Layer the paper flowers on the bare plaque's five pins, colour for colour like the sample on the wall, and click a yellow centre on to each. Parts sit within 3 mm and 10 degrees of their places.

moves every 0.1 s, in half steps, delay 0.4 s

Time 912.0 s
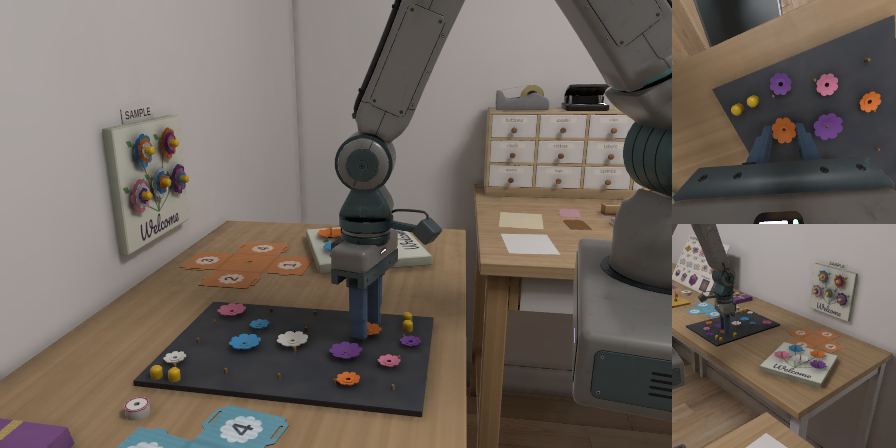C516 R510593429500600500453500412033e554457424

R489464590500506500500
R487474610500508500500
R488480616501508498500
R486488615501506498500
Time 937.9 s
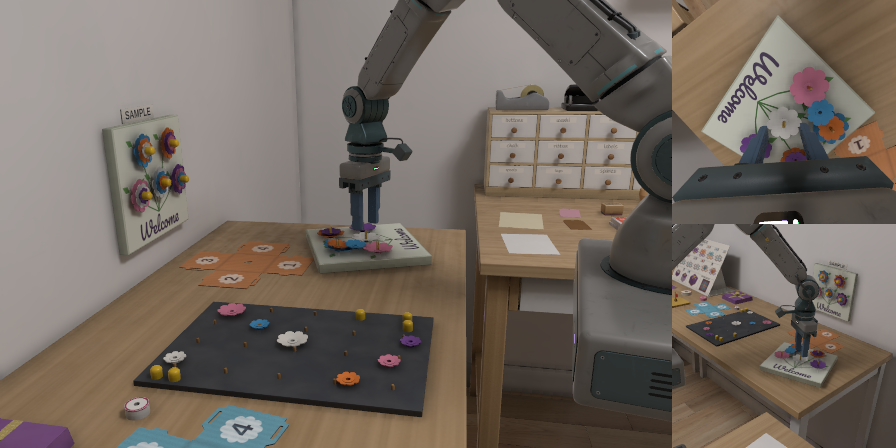C516 R515584521500600500440500420045e555467470

R493498478504462501500
R493498478504462501500
R493498481504460501500
R491498479503460503500
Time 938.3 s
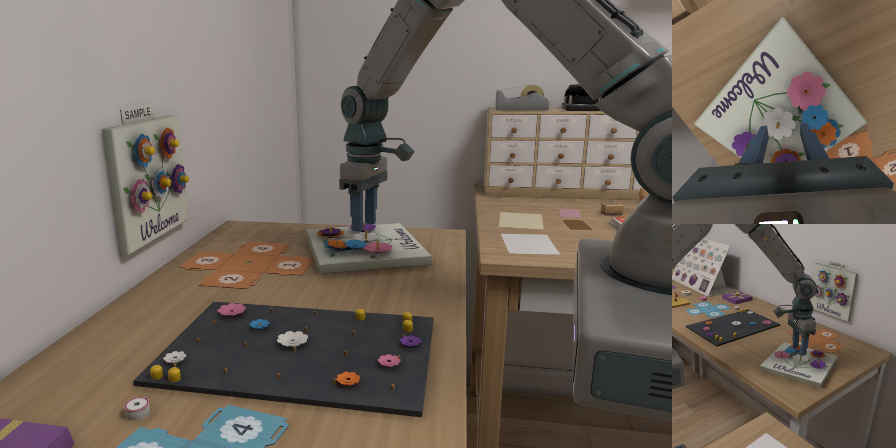C516 R514584518499600502454501411045e557465468

R493498481503460503500
R491498479503462503500
R491496479504462501500
R490498481504468501500
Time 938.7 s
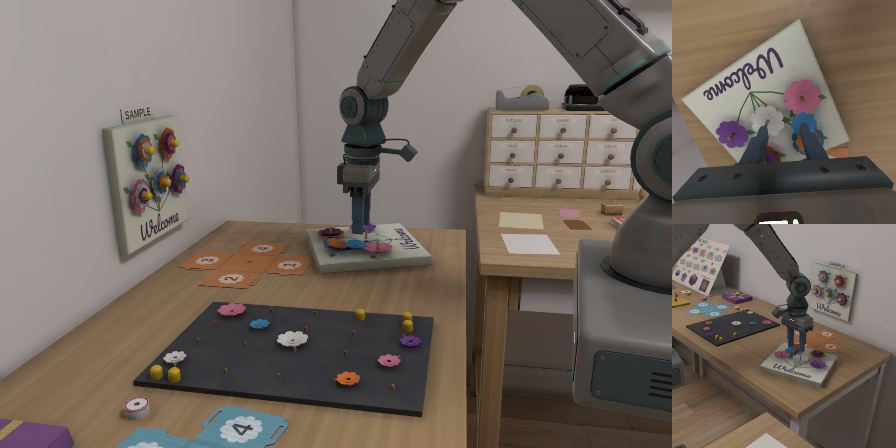C516 R512584514497600504481503402045e559463467

R494498482504476501500
R496500486502484501500
R497498492
R498500496500496500500
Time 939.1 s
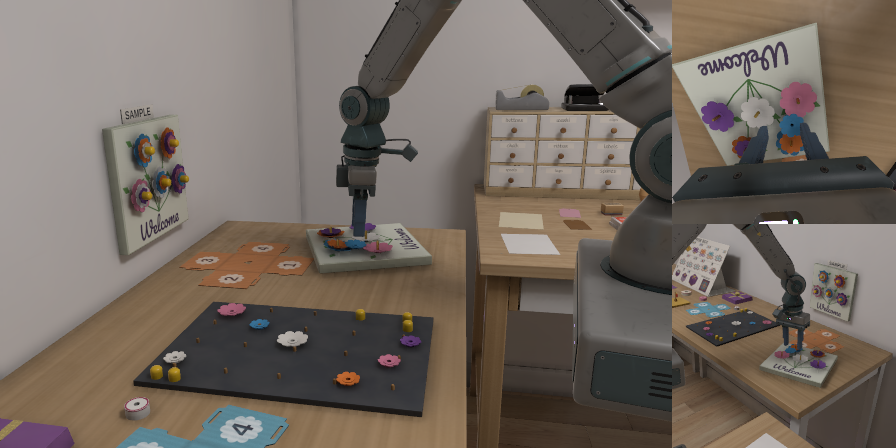C516 R510583510494600505508506400045e561461466

hold
R500500500500500500500
hold
hold
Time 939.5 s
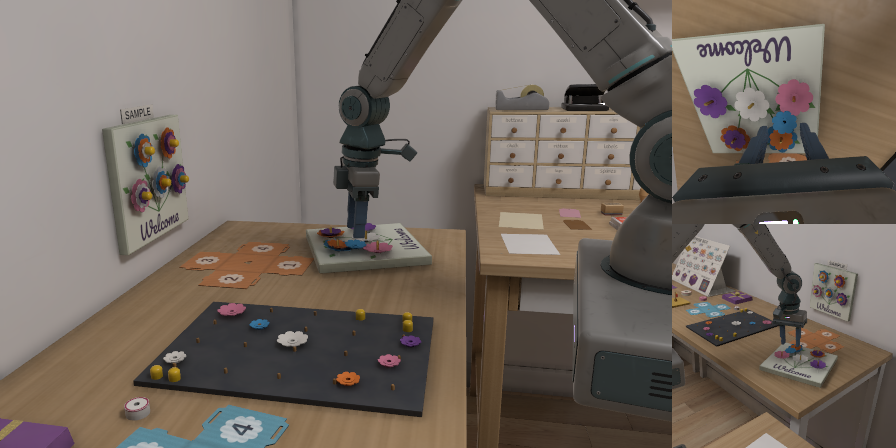C516 R509583507493600506518507402045e561461466

hold
hold
R499514502
R500528503503500500500
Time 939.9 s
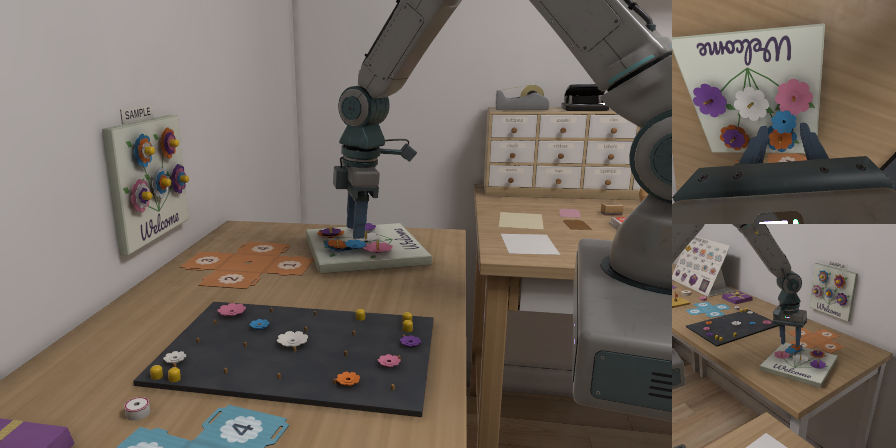C516 R509583507493600506518507402045e561461466

R499532504
R499524502
R499516502
R500512500
hold
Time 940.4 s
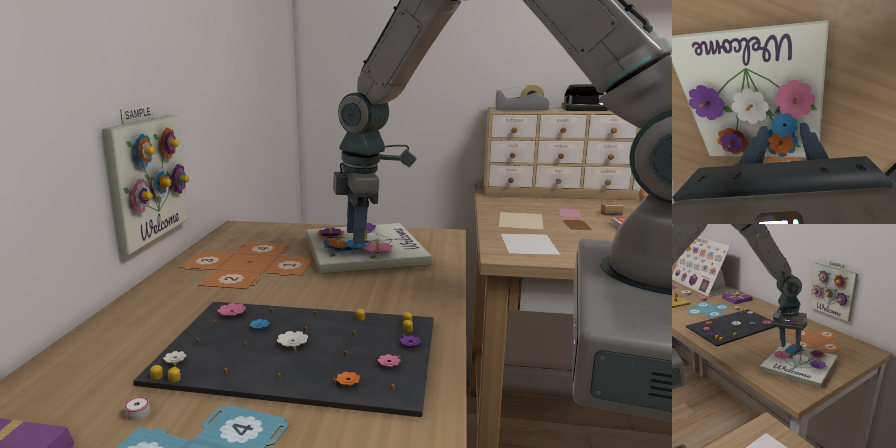C516 R509587508493600507518508402045e559463467

R500502500
R500500500500500500497
hold
R500500500500500500497
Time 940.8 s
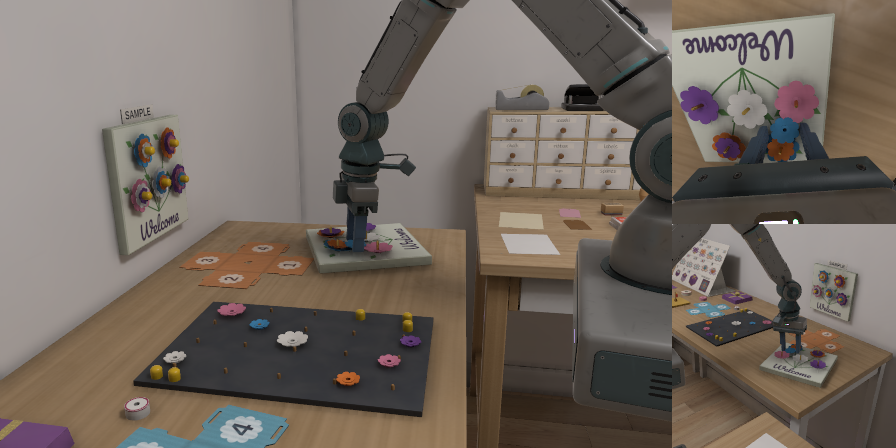C516 R509590508493599507518508402045e558464468

hold
hold
hold
hold
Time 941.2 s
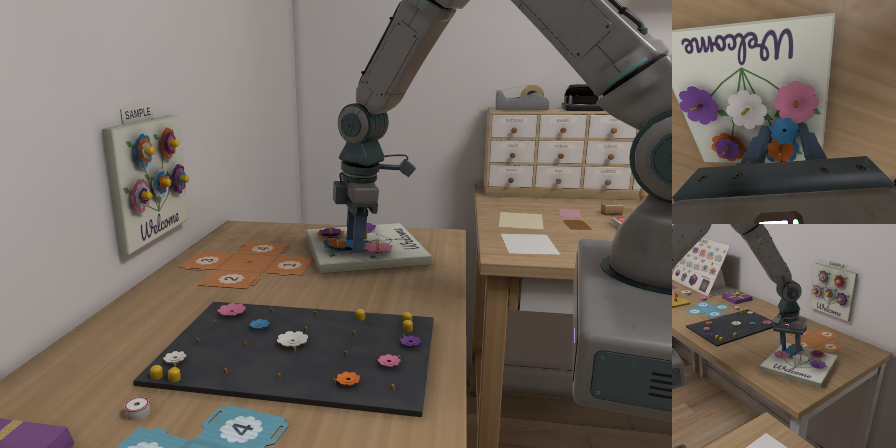C516 R509590508493599507518508402039e558464468

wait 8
R500496500
R500492500
R500486500
R500480500
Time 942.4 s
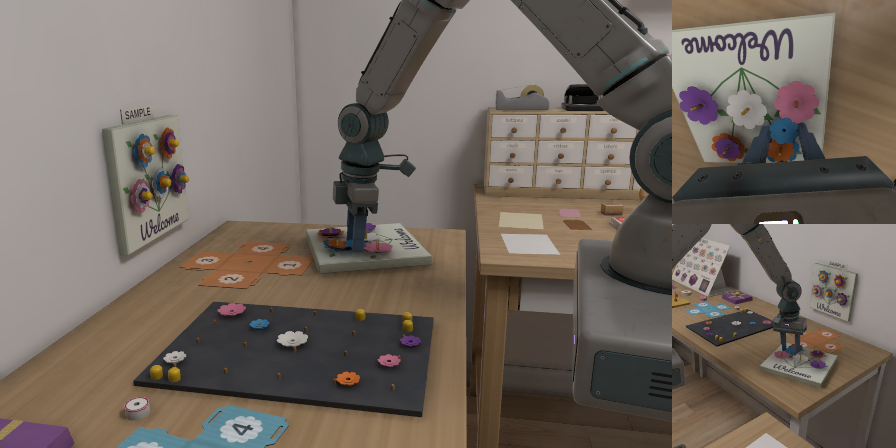C516 R509590508493599507518508402039e558464468

R500470500
R500462500500504500500
R503466503497512500500
R503478505497520500500
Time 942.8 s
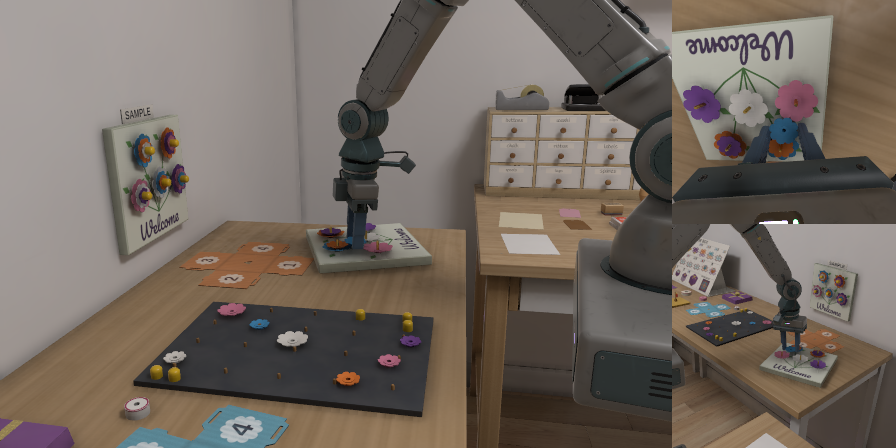C516 R509588508493600507518508402039e559463467

R507486514496530499500
R507490519496536499500
R510494522496538499497
R512496523496538499509
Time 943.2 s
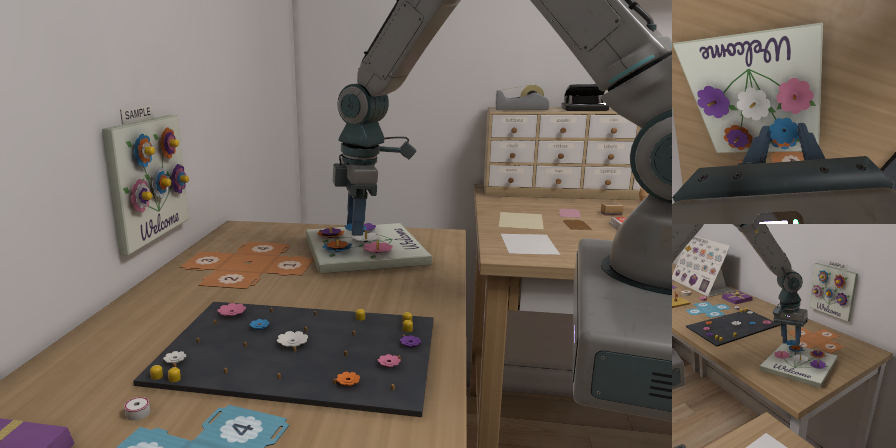C516 R509581508493600506510507401039e561460465

R512498523494538498500
R510500525495538496497
R509504526497538497509
R510506525496538499500
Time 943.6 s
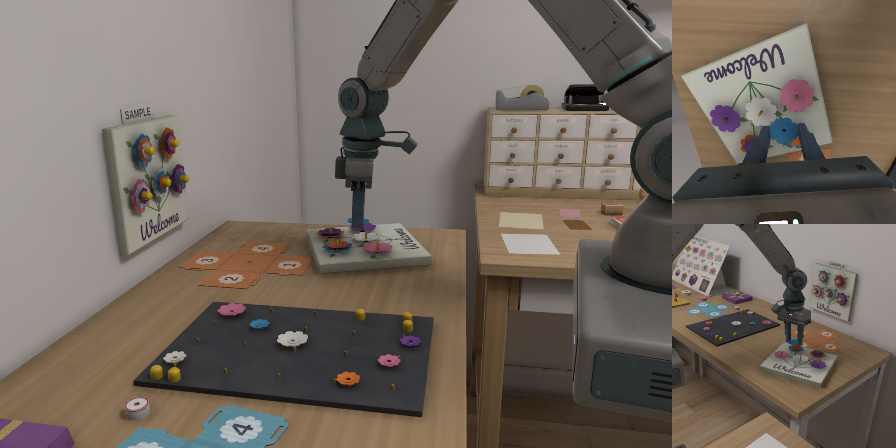C516 R511580512496600505485504401038e561461465

R510508525496536499500
R512512523496534499500
R507518516497526500500
R507518514498518499500
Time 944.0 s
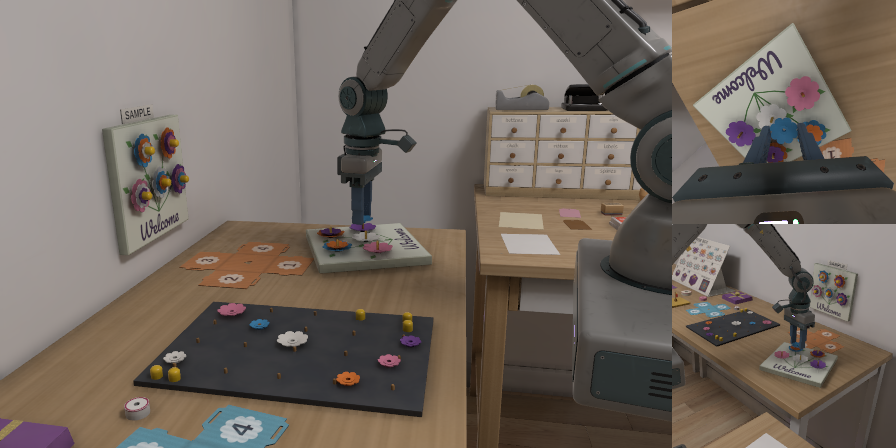C516 R513580518499600502458502409038e558463467

R503516508498510499500
R500512503
R500506500500500500497
R500502500500500500509
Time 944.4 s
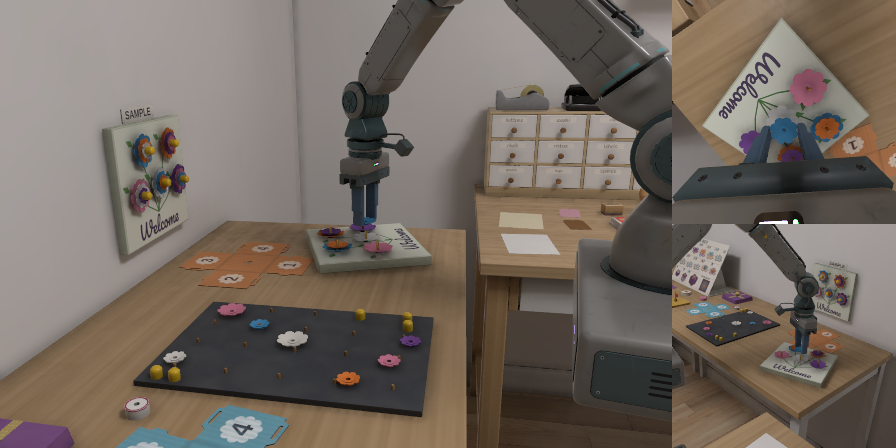C516 R515583521500600500442500419038e557466470

R500500500
hold
hold
hold
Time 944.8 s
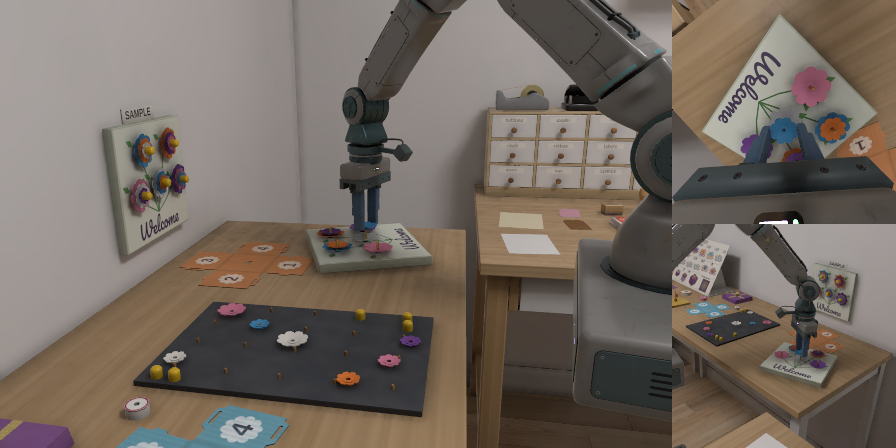C516 R515585522500600500440500420037e556467470

hold
R500502500
R498502499500498500500
R498504499
R500504500
R500506500
R500506500
hold
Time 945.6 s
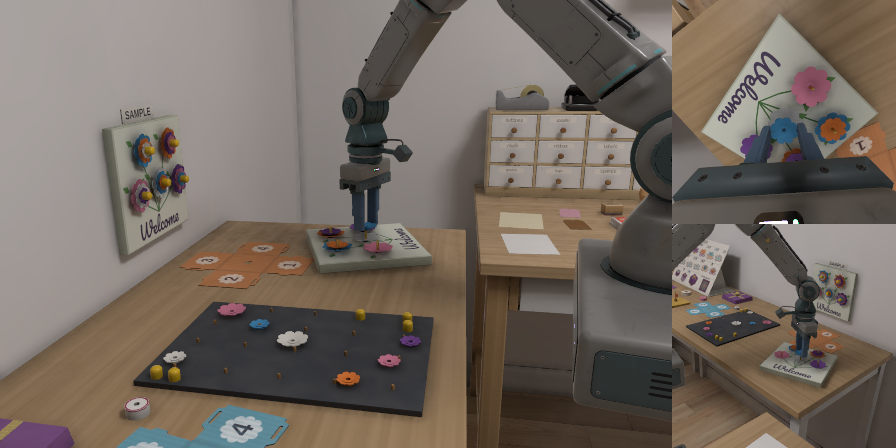C516 R515585522500600500441500419037e556468470

R501504498
hold
hold
hold
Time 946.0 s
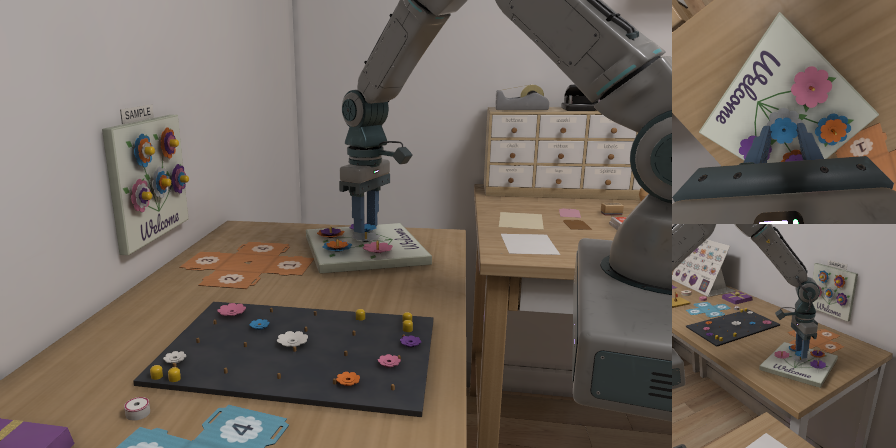C516 R515586522500600500441500419037e555468471

R500506500
R500510500500500500497
R500514500500500500509
R500510500500500500510
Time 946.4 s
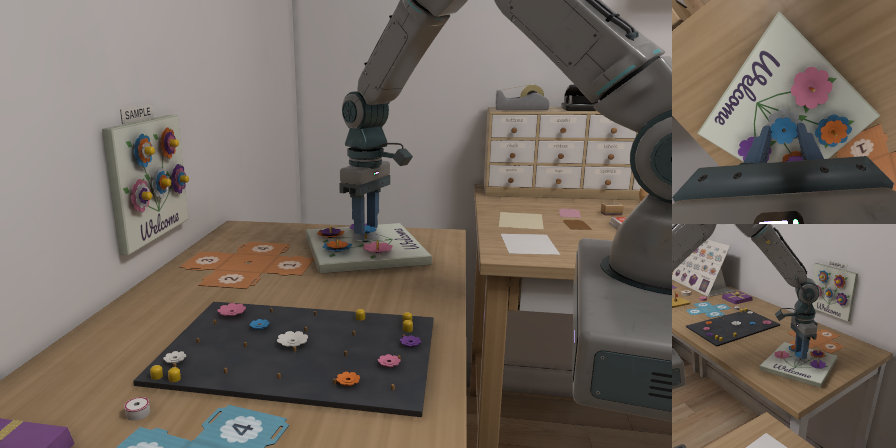C516 R515587521500600500441500419037e555468471

R502506501500500500508
hold
hold
hold
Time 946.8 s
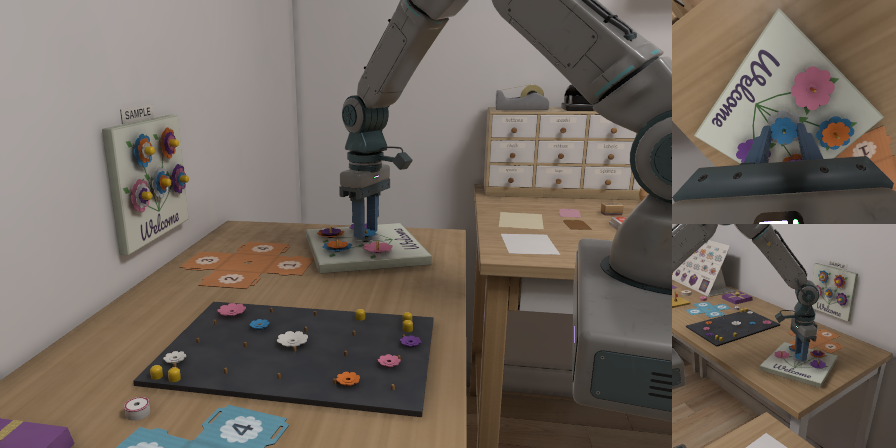C516 R515589521500600500441500419047e554469472

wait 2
R500488500
R498476496
R494470479502504501500
R487472457500506500500
R477476428500508500500
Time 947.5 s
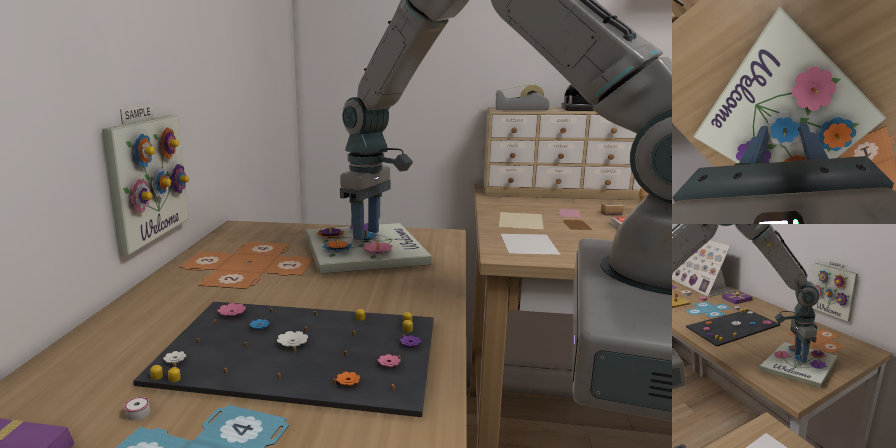C516 R515589522500600500441500419044e555469472

R469480407500508500500
R466486395500508500500
R466490392500508500500
R466494392500508500500
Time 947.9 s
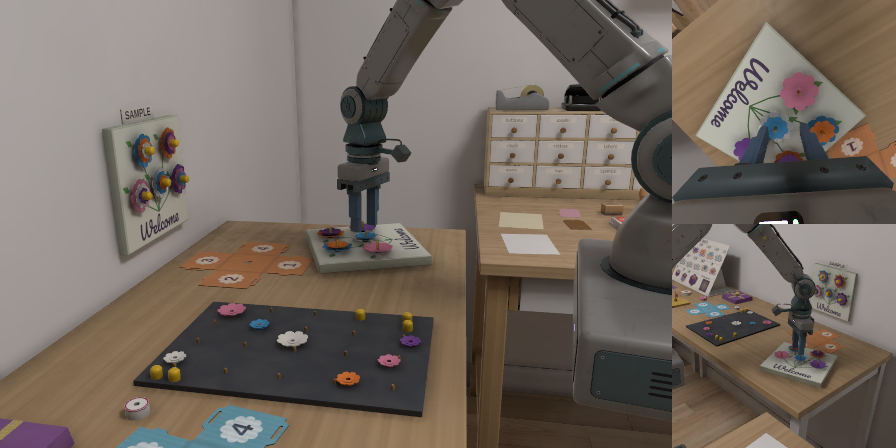C516 R513583514500600500438500422044e556464465

R467496391497506500500
R467498391497506500500
R466498392500506500500
R466500392500506500500e489496436
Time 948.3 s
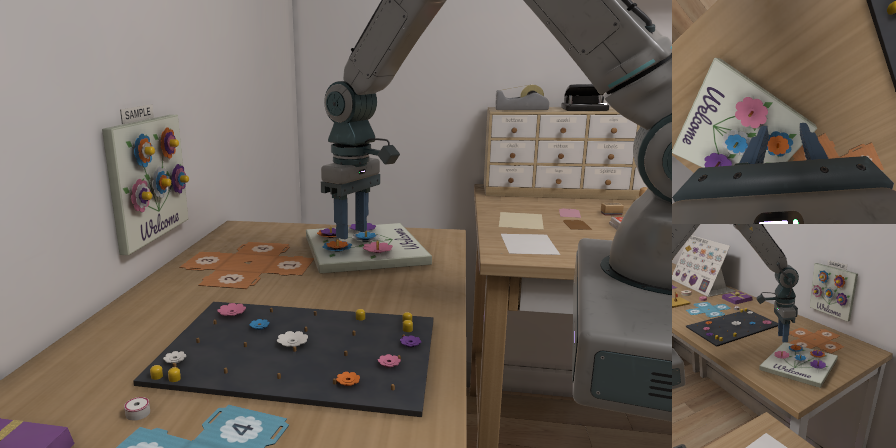C516 R506581492500600501434501425044e554460452

R464502391500506500500
R466504392499508502500
R466504392499508502500
R466508392500506500500
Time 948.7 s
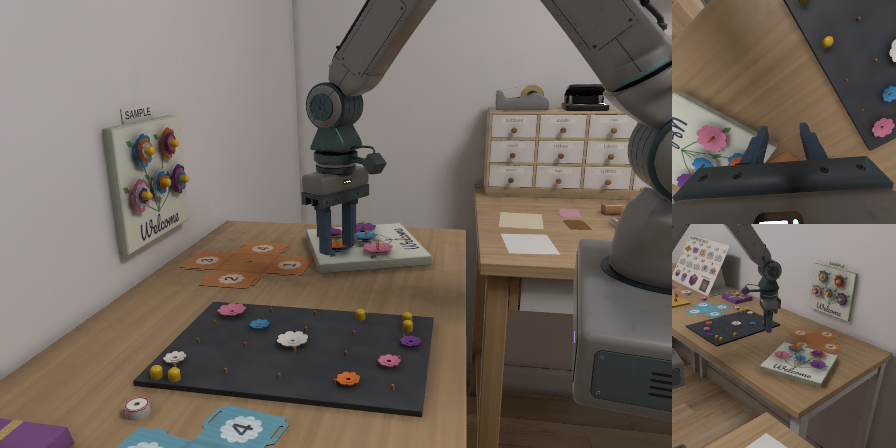C516 R499580470500600500430500428044e553458440

R466510392498506499500
R467514393498506499500
R469518400499506502500
R474522417
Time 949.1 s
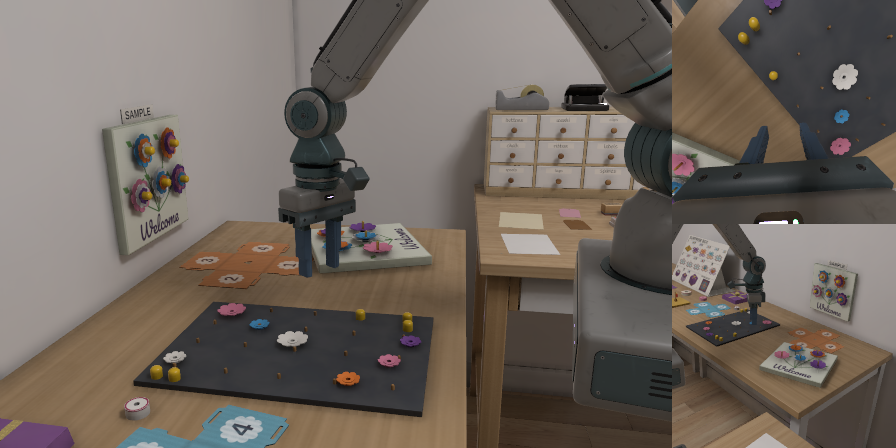C516 R492581448500600501427500432044e551459428

R481524439500502500500
R489518467500502500500
R496514486
hold
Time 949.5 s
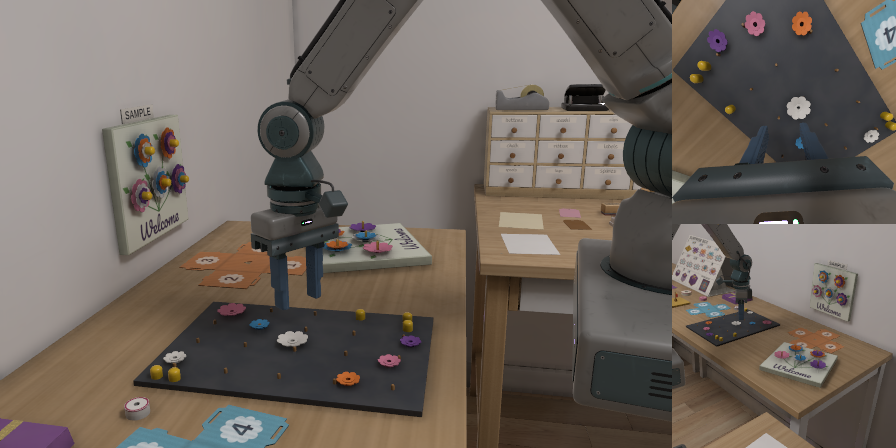C516 R486585428500600500424500435044e547463418

hold
hold
hold
hold
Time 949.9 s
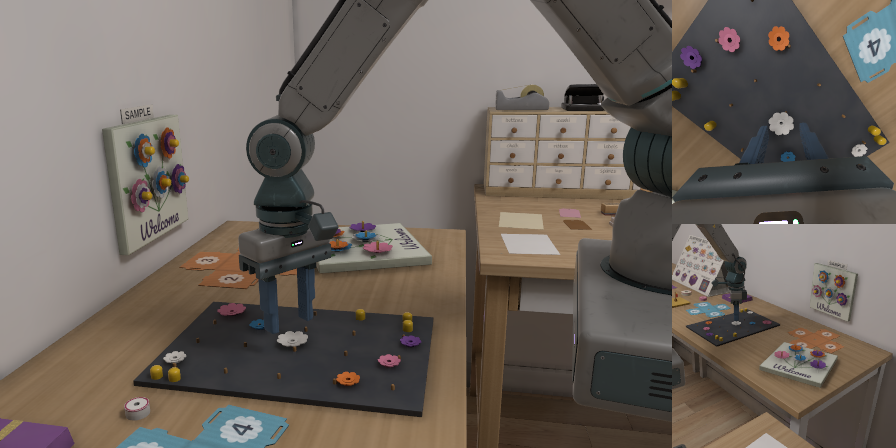C516 R485588423500600500424500435044e545465415

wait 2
R502506501
R503510503
R505514504
R503514505
R503518503
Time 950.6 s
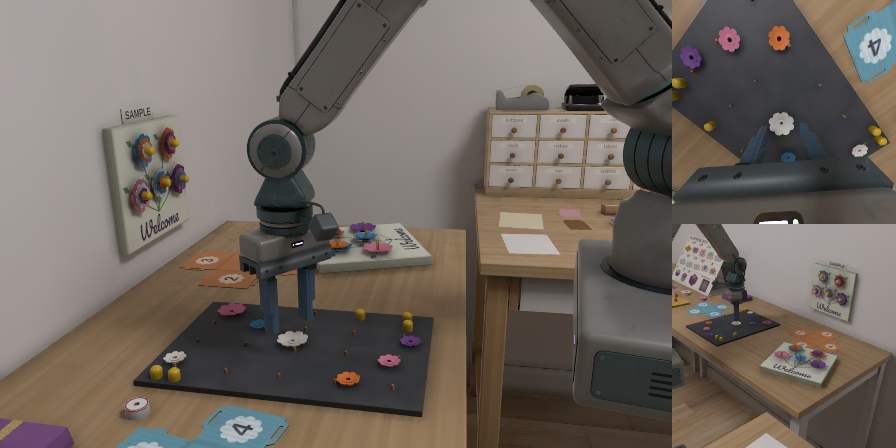C516 R485588423500600500424500435044e545465415

R502522501
R500518500
R500512500
R500506500
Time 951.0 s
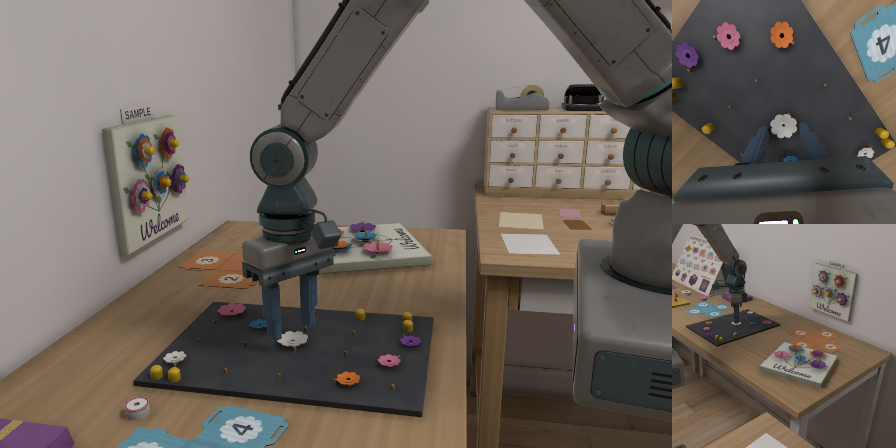C516 R486591424500600500424500435044e544467416

hold
hold
R500500500500502500497
hold
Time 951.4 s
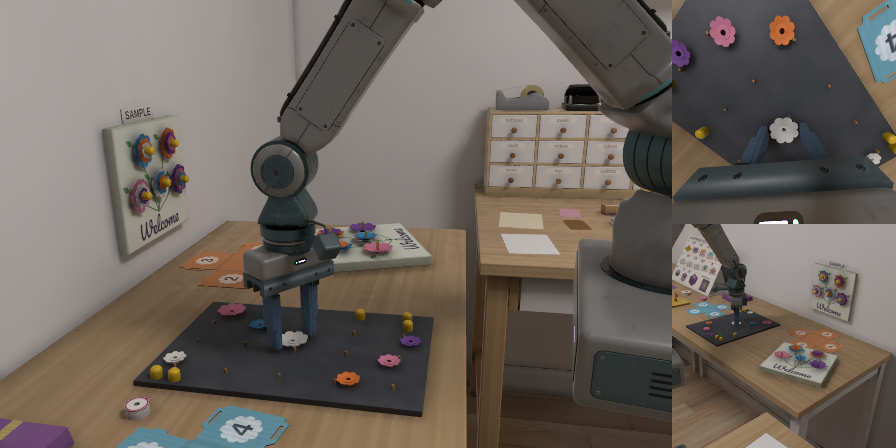C516 R486594424500600500424500435044e542468416

R500500500500500500497
hold
hold
hold
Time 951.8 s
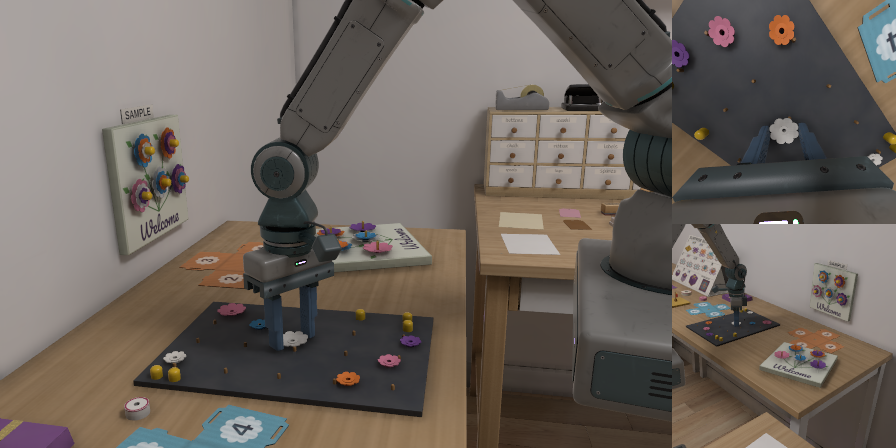C516 R486594424500600500423500436041e542468416

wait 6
R500496500
R500492500
R500486500
R502480501
R505470510500498500500
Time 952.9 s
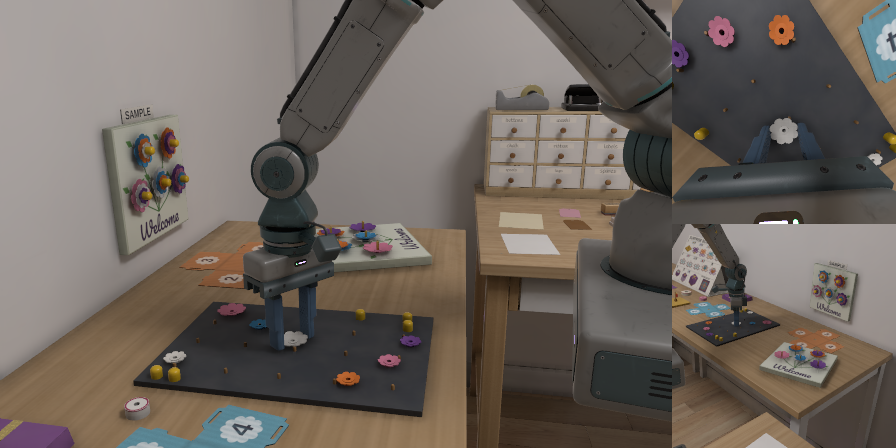C516 R486594424500600500423500436038e542468416

R510462525500496500500
R523460554500494500500
R533464578500492500500
R542472596500490500500
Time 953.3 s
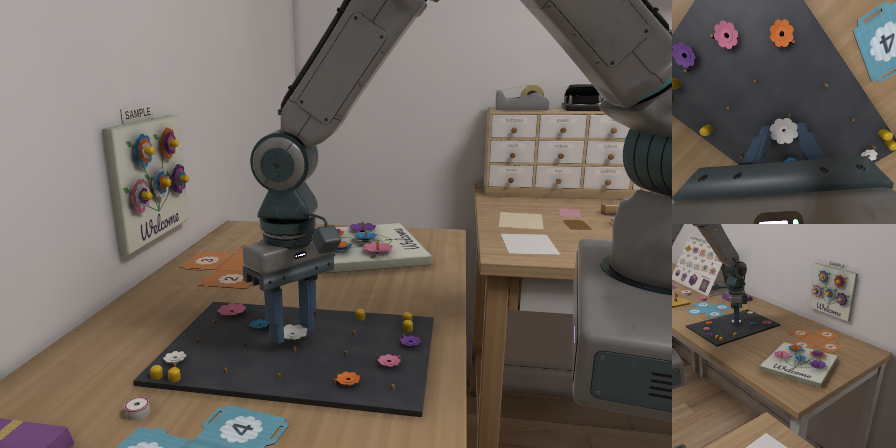C516 R486590425500600500424500435038e544466416

R544480603500490500500
R542486604500492500500
R544490603501492498500
R545494604501492498500
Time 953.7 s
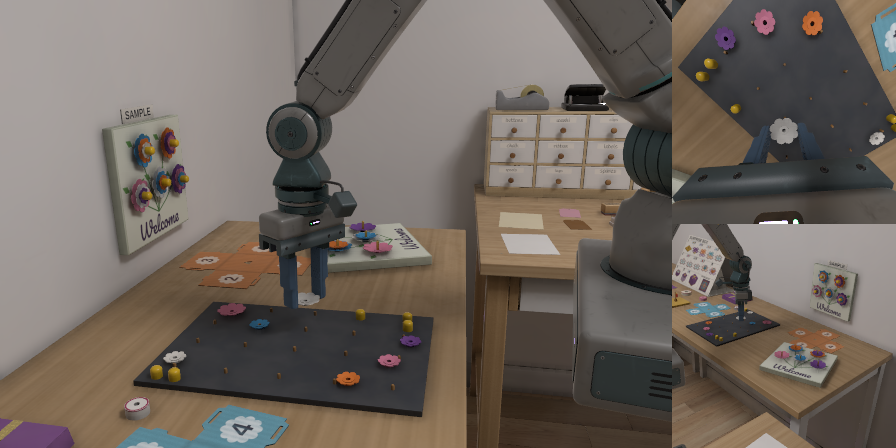C516 R492583439500600500427500431039e550460424

R545494604501492498500
R544496606500492500500
R545500604500492500500
R545502604500492500500
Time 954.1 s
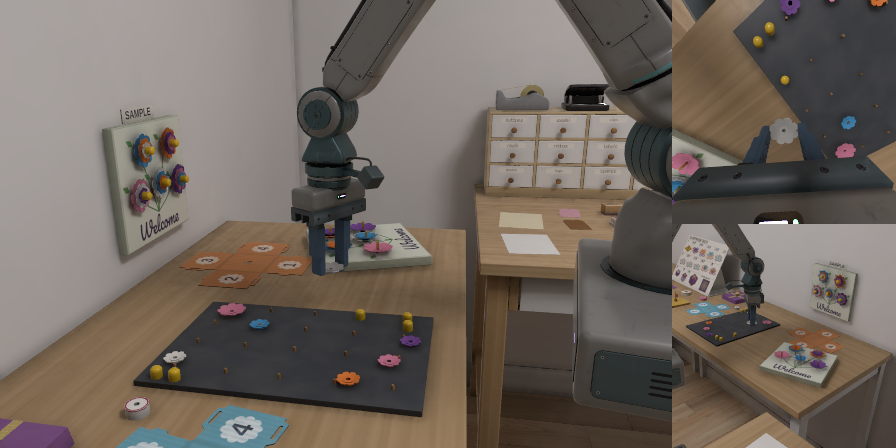C516 R501581460500600500432500427039e555457436

R545504604501492498500
R544506603501492498500
R540510598501494498500
R533512581500496500500
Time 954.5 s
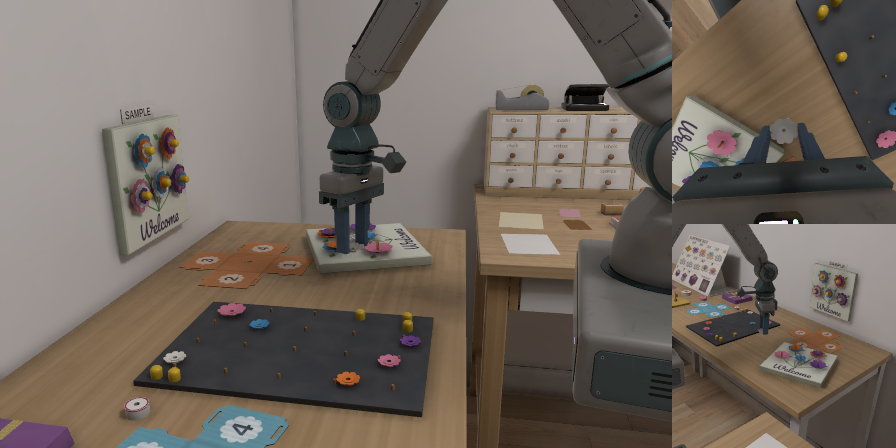C516 R510580481499600500436500423038e558456447

R526516559500496500500
R514514533
R505510515
hold
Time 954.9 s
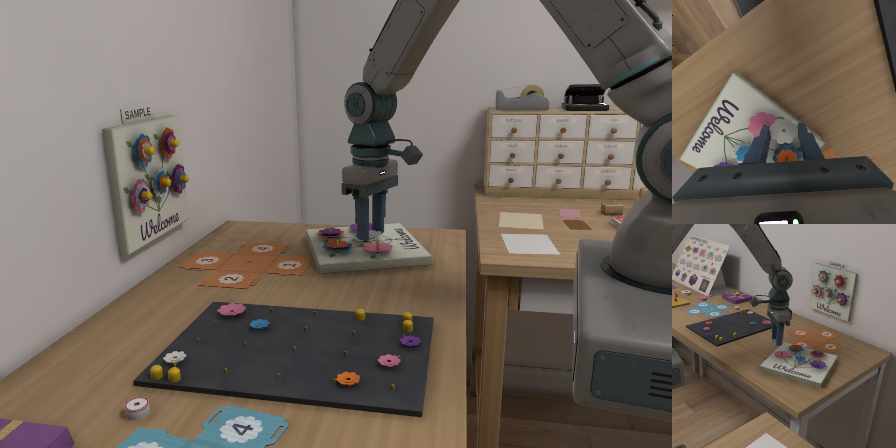C516 R518582501500600500440500420038e560459458

R502502501
hold
hold
hold
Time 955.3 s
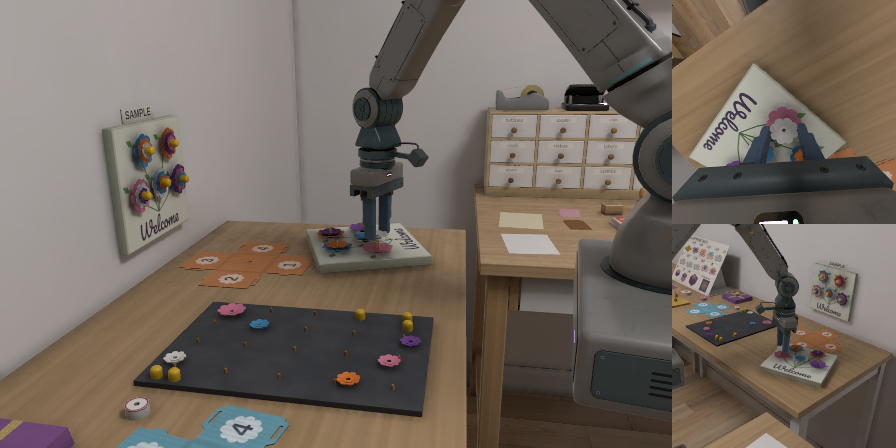C516 R520585505500600500441500419038e559460462

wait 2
R498502499
R498506499
R501508498
R501506498
R500504500
R500504500
R500504500
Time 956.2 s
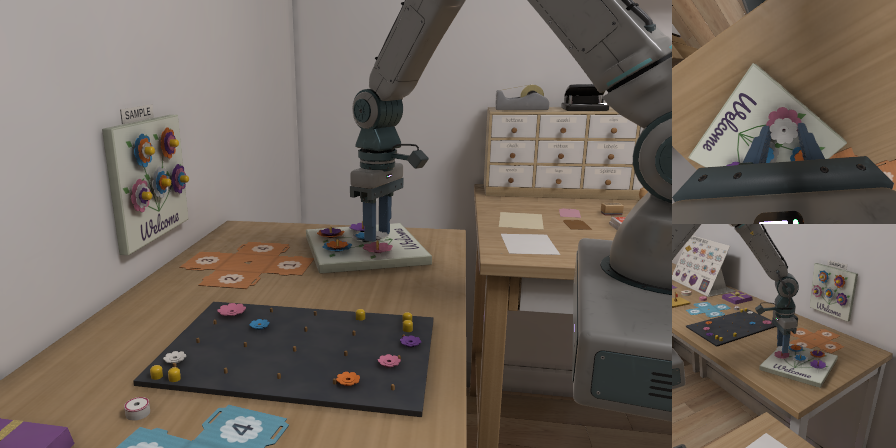C516 R519585505500600500441500419038e559461462

R500504500e493502496
hold
hold
hold
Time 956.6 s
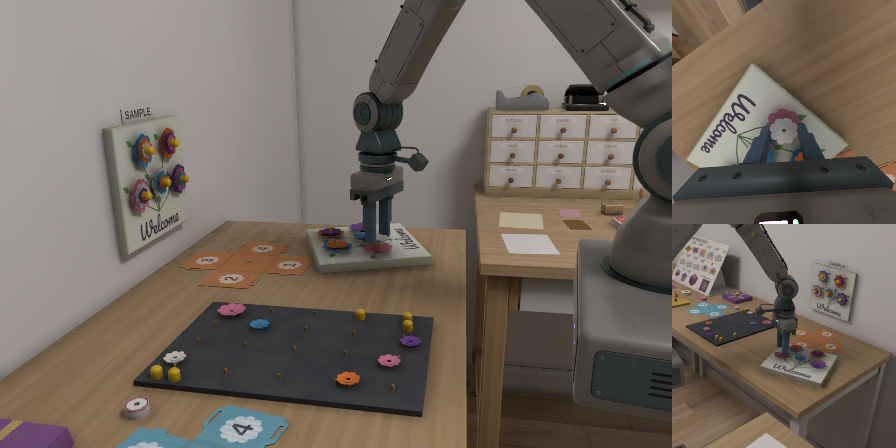C516 R520586505500600500441500420038e558461462

R500506500
R500512500
R500514500
R500512500500500500506
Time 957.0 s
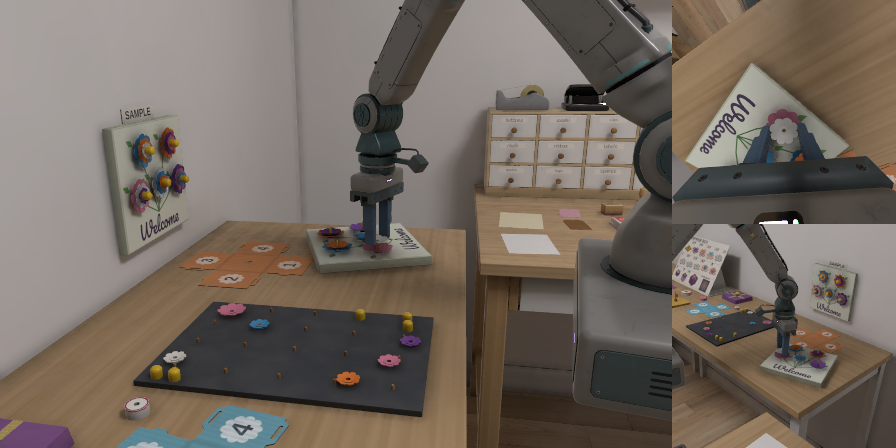C516 R520587505500600500441500420039e558461462

hold
hold
hold
R500486500
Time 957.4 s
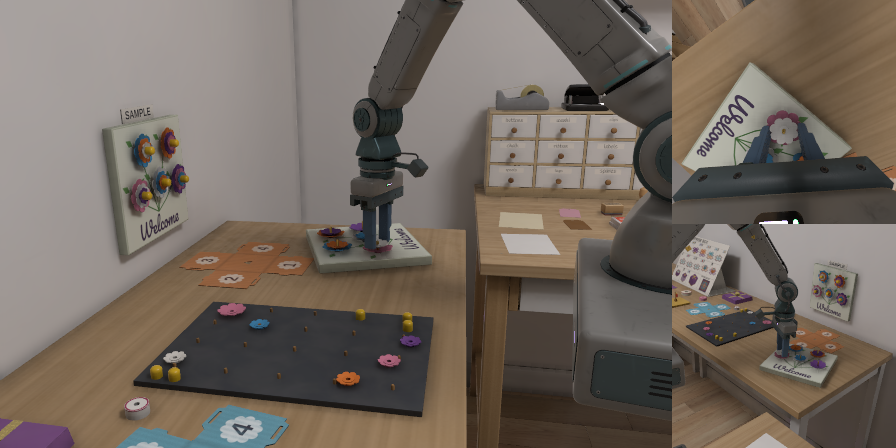C516 R520589505500600500441500420045e556462463

R497474497
R485468484500506500500
R468470467500510500500
R443474446500514500500
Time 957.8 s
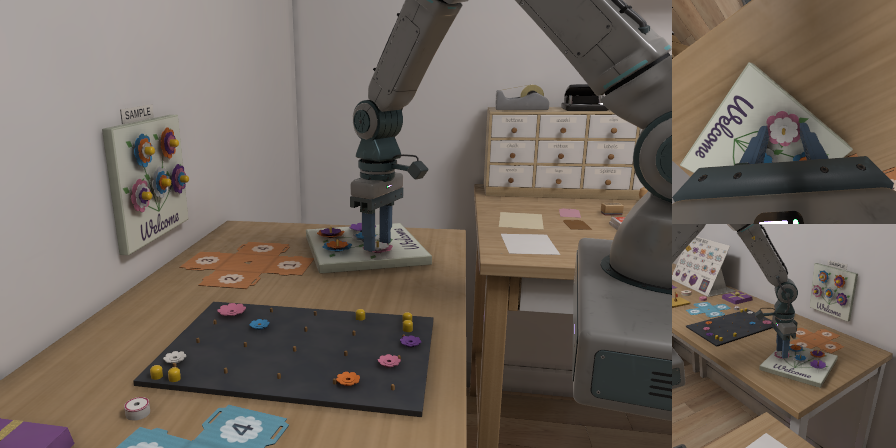C516 R519589505500600500441500420044e557462462

R428480430500516500500
R419488420500516500500
R417492419500516500500
R419496420499516502500
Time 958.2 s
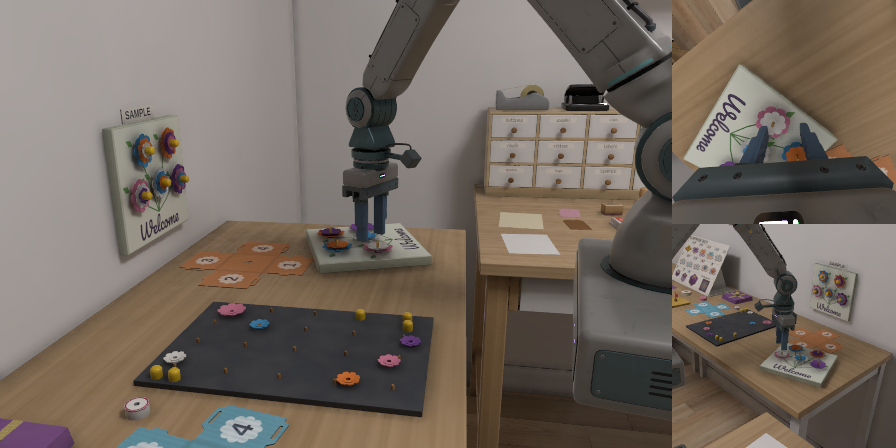C516 R513582499500600500436500423044e557460456

R417498421499514502500
R416502420500512500500
R417504419500512500500
R419508420500514500500
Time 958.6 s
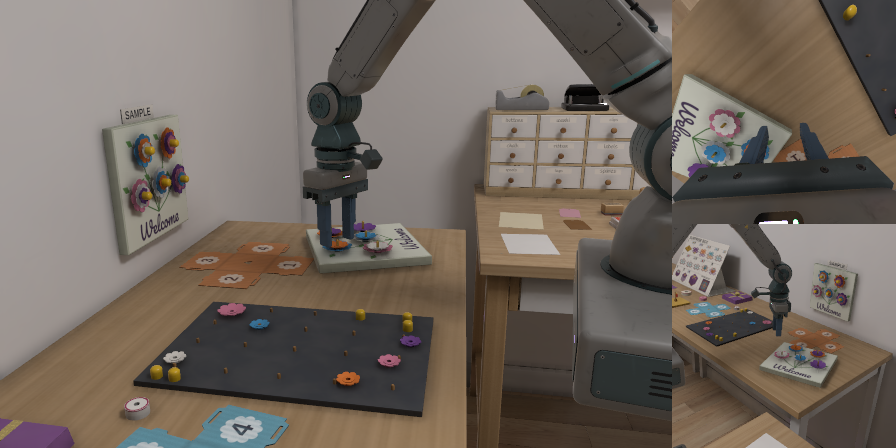C516 R497580483500600500427500431044e550462446

R419510423499514502500
R419514423499514502500
R423520424499512502500
R437526438500510500500
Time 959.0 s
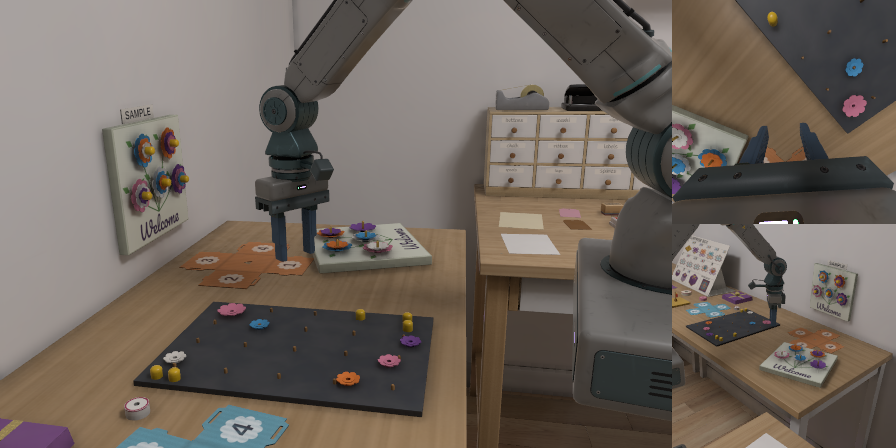C516 R480581466501600500421501438044e542467437

R454528455500506500500
R474524478
R489516491
hold
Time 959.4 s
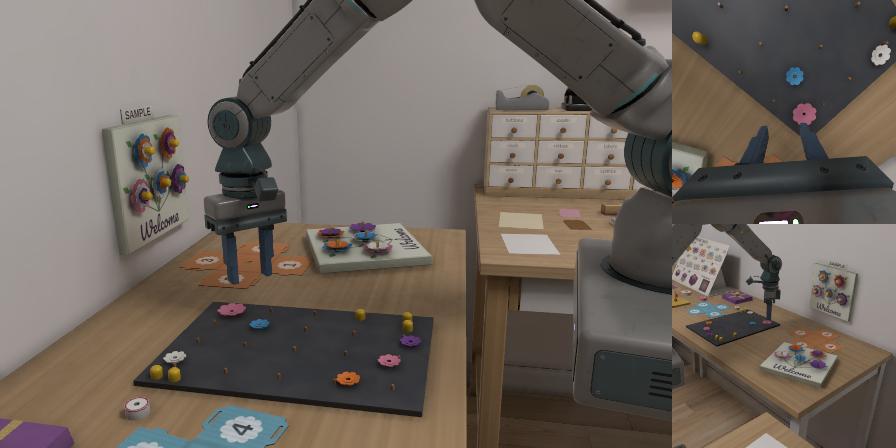C516 R465585451501600500416501446044e534477429

hold
hold
hold
hold
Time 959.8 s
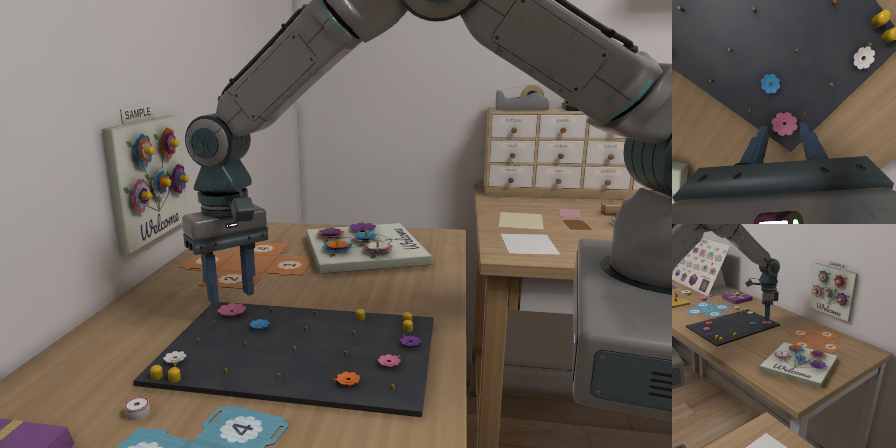C516 R461589448500600500415500447044e531481428

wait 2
R498510499
R498518499
R498524499
R500520500
R501516498
R501512498
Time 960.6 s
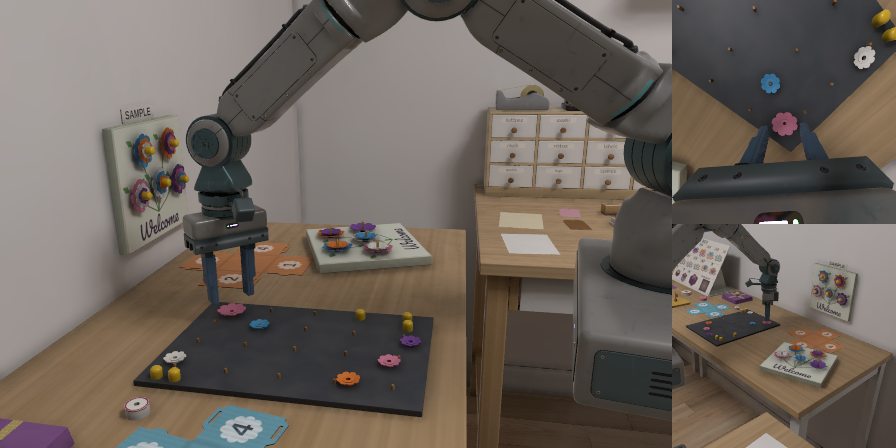C516 R461590448500600500416500447044e530481428

hold
hold
R499500502500500500497
hold
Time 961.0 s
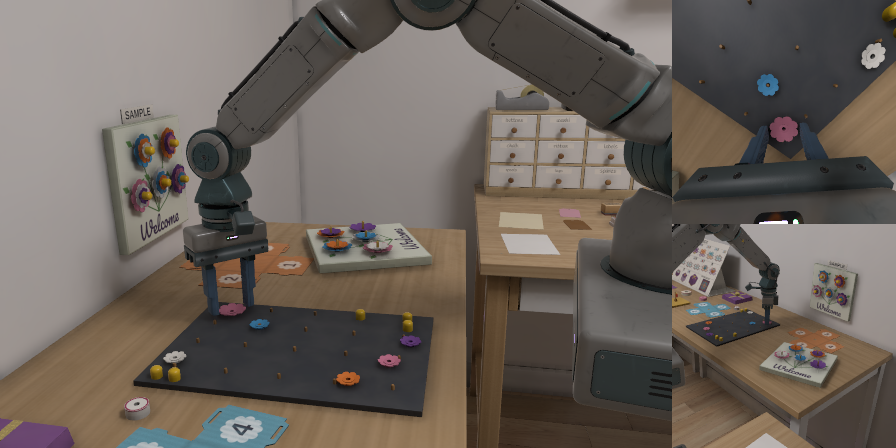C516 R461594448500600500415500447044e529483428

hold
R503500500500500500497
hold
R500500500
